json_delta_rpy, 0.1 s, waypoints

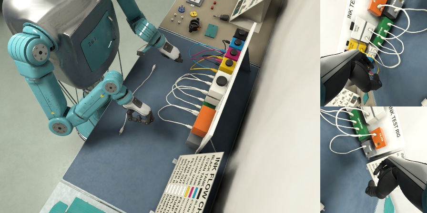R 423 -214 164, 11 -35 -93, 97 22 3, 11, tips 18 29 106, 17 65 107, 6 43 74. L 409 151 153, 3 38 -92, -100 3 -3, 11, tips 18 -28 106, 17 -65 108, 7 -44 74. Base. Camera 605 -533 1088, -14 41 -90, 90 42 6

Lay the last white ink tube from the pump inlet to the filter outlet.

{"right": {"position": {"x": -7.5, "y": -12.3, "z": -2.0}, "rotation": {"roll": -0.8, "pitch": 1.0, "yaw": -5.1}, "grip": 0.12, "thumb": {"thumb_x": -0.1, "thumb_y": -0.6, "thumb_z": 0.1}, "index": {"index_x": -0.5, "index_y": -0.3, "index_z": -0.2}, "middle": {"middle_x": -0.1, "middle_y": 0.3, "middle_z": -0.4}}, "left": {"position": {"x": -12.3, "y": 7.5, "z": 0.0}, "rotation": {"roll": -0.5, "pitch": 1.2, "yaw": 6.1}, "thumb": {"thumb_x": 0.3, "thumb_y": 0.6, "thumb_z": 0.5}, "index": {"index_x": -0.2, "index_y": -0.1, "index_z": 0.0}, "middle": {"middle_x": 0.0, "middle_y": -0.1, "middle_z": 0.2}}}
